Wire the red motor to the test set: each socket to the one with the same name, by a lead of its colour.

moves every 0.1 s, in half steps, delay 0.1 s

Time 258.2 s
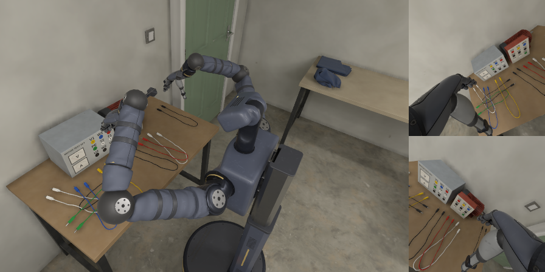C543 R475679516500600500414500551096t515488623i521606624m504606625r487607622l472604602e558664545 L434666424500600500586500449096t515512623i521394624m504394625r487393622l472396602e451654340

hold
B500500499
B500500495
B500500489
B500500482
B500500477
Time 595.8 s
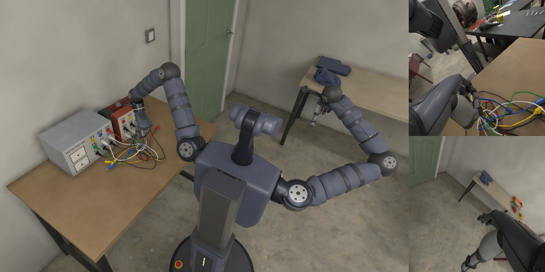C543 R642679480500600500549500587096t515488623i521606624m504606625r487607622l472604602e672664398 L430737491485598486433500575000t518461606i519449608m507455563r490457556l478458551e472637490

L503516451500480500500
L502520453498482499500e497508507
L501526457498486499500e494514511
L498532465500488500500
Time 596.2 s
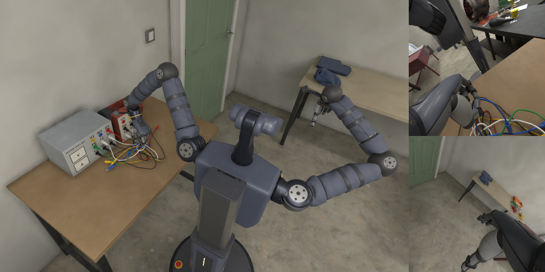C543 R642679480500600500549500587096t515488623i521606624m504606625r487607622l472604602e672664398 L431740482487598484424500565000t518461606i519449608m507455563r490457556l478458551e470638489

L498538473500488500500
L499542492
L502544510
L504544524
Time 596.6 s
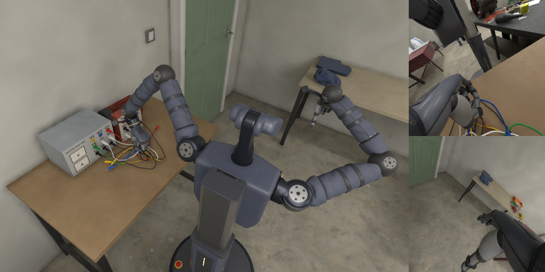C543 R642679480500600500549500587096t515488623i521606624m504606625r487607622l472604602e672664398 L431748476488598483419501559000t518461606i519449608m507455563r490457556l478458551e466642491

L506544528
L507542526
L505538522
L505532519
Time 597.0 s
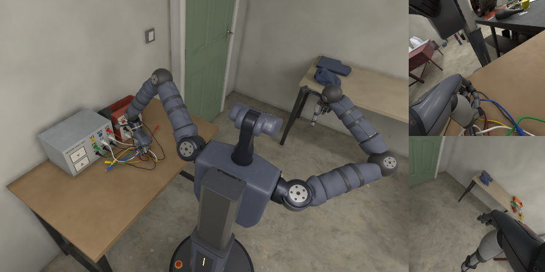C543 R642679480500600500549500587096t515488623i521606624m504606625r487607622l472604602e672664398 L432758482488598482419501559000t518461606i519449608m507455563r490457556l478458551e463649495

L505528517
L503522512
L502516510t501486492
L502508504t500493495i501506494m500500502r500501502l500501501
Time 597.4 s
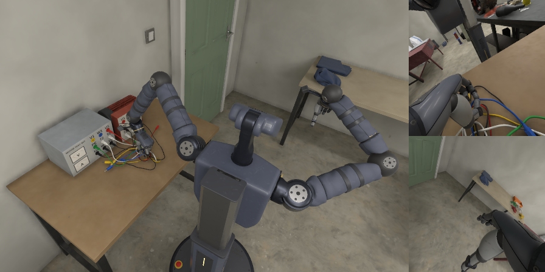C543 R642679480500600500549500587096t515488623i521606624m504606625r487607622l472604602e672664398 L433764485488598482419501559000t518461606i519449608m507455563r490457556l478458551e461654497

Lt499504499i499493498m500501507r500501504l501502506
L500500500t499513501i498483499m499501509r500503507l501502505
Lt499516502i498482501m500501505r500502507l500501503
Lm500500502r500501505l500500502
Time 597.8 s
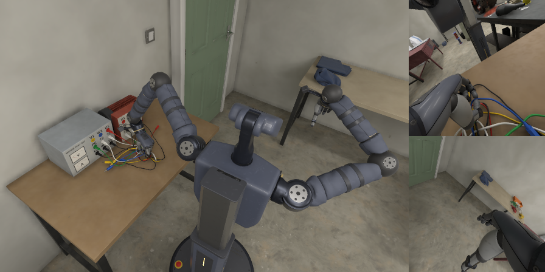C543 R642679480500600500549500587096t515488623i521606624m504606625r487607622l472604602e672664398 L433765486488598483419501559007t517469606i518437607m506456571r490460562l479461556e461654497

Lt500504500i499496501m500500503r500500502
Lr500500502l500500502
L501498498i500501500
L500488500l500500502
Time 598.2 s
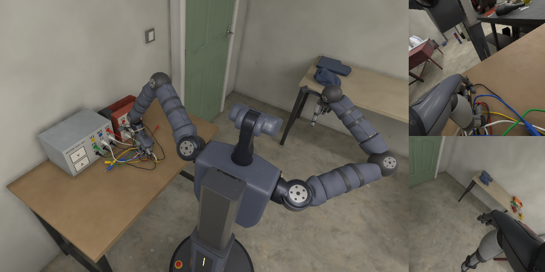C543 R642679480500600500549500587096t515488623i521606624m504606625r487607622l472604602e672664398 L433765486488598483419501559018t517476607i517430608m506457574r490460566l478461558e461654497

L498476499
L498470490l501500501
L495470478500502500500t500496500i500504500e507474485
L492482465500506500500t501495500i501505500e501480486
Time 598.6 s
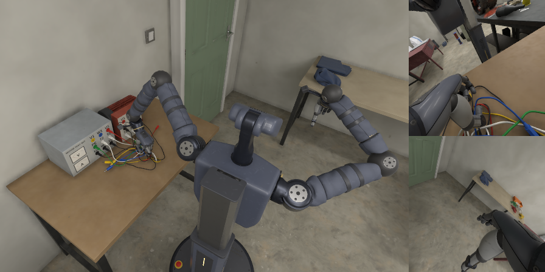C543 R642679480500600500549500587096t515488623i521606624m504606625r487607622l472604602e672664398 L433761485488598483419501559018t517476607i517430608m506457574r490460566l478461559e462651496

L490498458500510500500i501505500e496490492
L487508456500510500500i500504500
L488510457500510500500t500498500i500503500
L492508463500508500500
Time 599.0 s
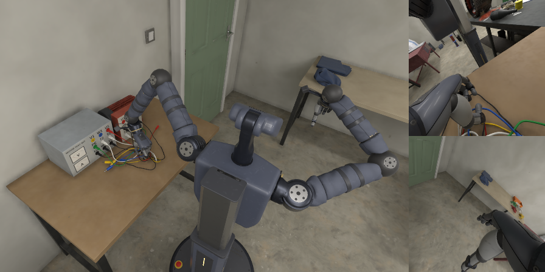C543 R642679480500600500549500587096t515488623i521606624m504606625r487607622l472604602e672664398 L430760476487598484424501564010t518471607i518436608m506457574r490460566l479461559e461649494

L493504474500506500500
L497502485t500498498i501504498m500500499r500500499
Lt500498500i500501500m500500501r500499500
Lt500497499i500504499m500500499r500500499
